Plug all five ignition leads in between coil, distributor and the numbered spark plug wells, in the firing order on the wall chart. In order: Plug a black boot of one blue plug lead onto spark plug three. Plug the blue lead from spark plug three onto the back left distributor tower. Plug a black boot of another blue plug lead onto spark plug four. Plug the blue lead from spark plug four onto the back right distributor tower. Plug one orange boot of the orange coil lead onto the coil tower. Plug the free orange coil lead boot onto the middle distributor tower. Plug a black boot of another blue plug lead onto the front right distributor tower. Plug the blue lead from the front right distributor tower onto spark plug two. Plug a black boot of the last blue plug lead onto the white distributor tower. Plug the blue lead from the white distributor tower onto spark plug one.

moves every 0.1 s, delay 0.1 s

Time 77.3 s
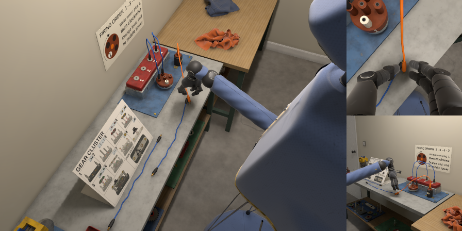C553 R522817532495597524598500521021t500478677i515521678m485521678e628787442

R500499499
hold
hold
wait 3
R500499500
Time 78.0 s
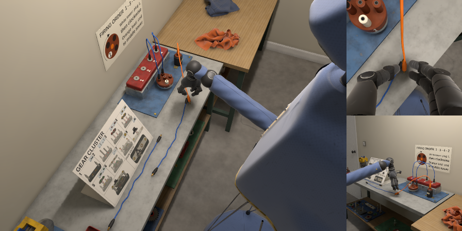C553 R522817532495597524598500521021t500478677i515521678m485521678e628787442

hold
hold
hold
R500504497504499501500
R501511496508498502500
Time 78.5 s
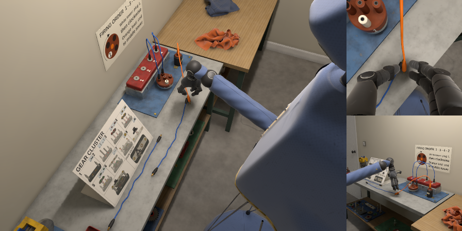C553 R522817532495597524598500521021t500478677i515521678m485521678e629787443

R503518497511497503500
R503522499512497503500
R502521501509498502500
R500517503
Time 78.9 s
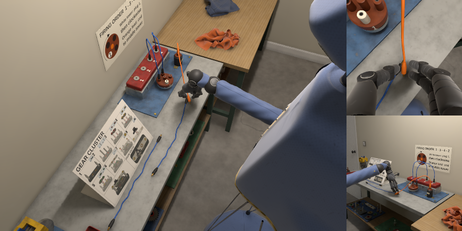C553 R522824531491592537597499524021t500478677i515521678m485521678e644784452

R497510502
R498506501
hold
hold
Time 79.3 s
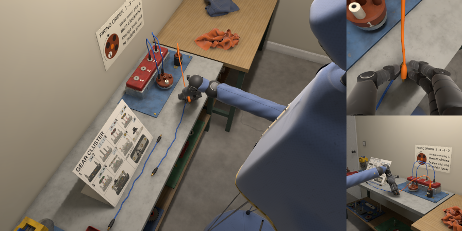C553 R522830533490591540597500525021t500478677i515521678m485521678e647783455

hold
R500500499t500499500
Rt500504500i500497500m500496500
Rt500505500i500496500
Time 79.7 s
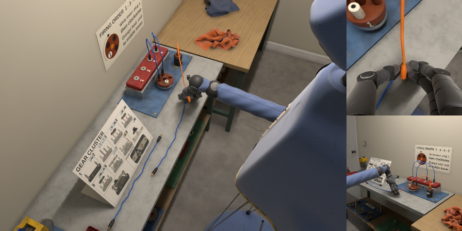C553 R522830533490591540597500525021t500478677i515521678m485521678e647783455

Rt500505500m500496500
Rt500505500i500496500m500495500
Rt500505500i500496500m500499500
Rt500499500i500496500m500501500
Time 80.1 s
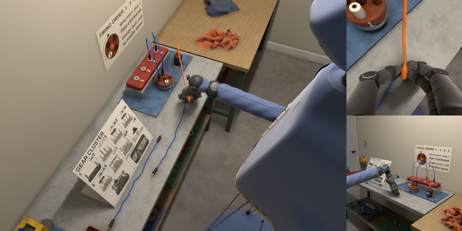C553 R522830533490591540597500525013t500482677i515517678m485518678e647783455

R501501500501500500500t500499500i500496501m500501500
Rt500510496i500494498m500491497
Rt500521491i500488494m500484494
Rt500528486i500483491m500479491
